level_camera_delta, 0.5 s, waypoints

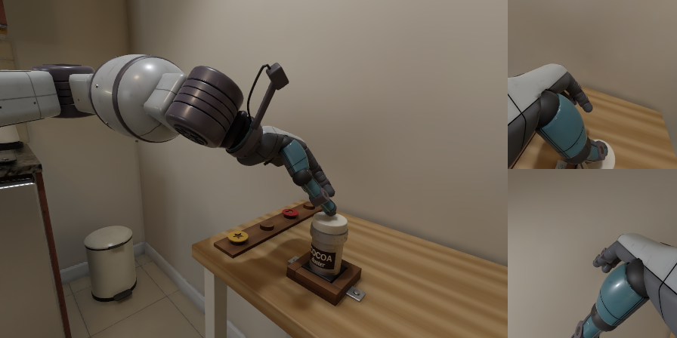R 316 -159 249, 13 -13 98, 99 11 -12, 119, tips 21 -14 152, 30 130 154, 6 130 155. L 132 147 410, 68 71 -19, -28 1 -96, 38, tips 21 -18 153, 22 -98 154, 9 -54 93. Base. Camera 1139, 1 24 97, 100 -3 0

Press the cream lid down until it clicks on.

R500500500t500500500m500500500 L500513500500500500501t500500500m500500500 B500500500
